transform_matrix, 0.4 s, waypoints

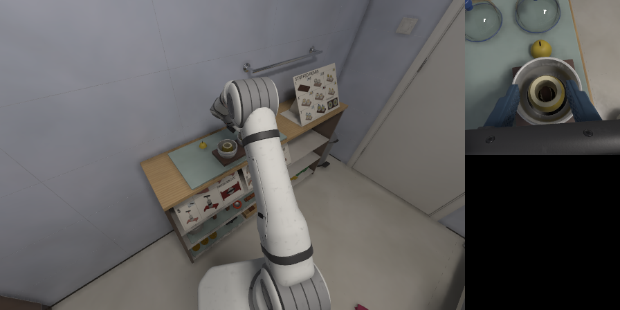R 728 -46 911, 25 -56 -79, -91 -40 0, 57. Camera 5 136 1472, 71 -11 -70, -16 -99 0
matrix: 0.316 -0.915 0.251 0.728 -0.724 -0.404 -0.559 -0.046 0.613 -0.005 -0.790 0.911; gripper: 0.057

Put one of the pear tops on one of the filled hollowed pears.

matrix: 0.480 -0.791 0.379 0.728 -0.623 -0.612 -0.488 0.021 0.617 -0.002 -0.787 0.926
